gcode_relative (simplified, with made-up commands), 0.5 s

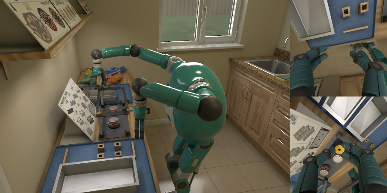R 576 -294 187, 0 1 -100, -74 -67 -1, 15, tips 0 -16 145, 12 16 146, -12 15 146. L 360 342 200, 1 1 -100, -25 -97 -1, 57, tips 0 38 145, 12 -37 147, -12 -37 147. Base. Camera 456 1148 775, -13 -89 -43, -99 15 -1

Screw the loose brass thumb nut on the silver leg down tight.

T1 G91 G1 X1.6 Y-2.0 Z-0.1 A-0.3 B0.2 C-59.8 S0.5
T2 G91 G1 X0.0 Y0.0 Z0.0 A0.0 B0.0 C0.0 S57.6
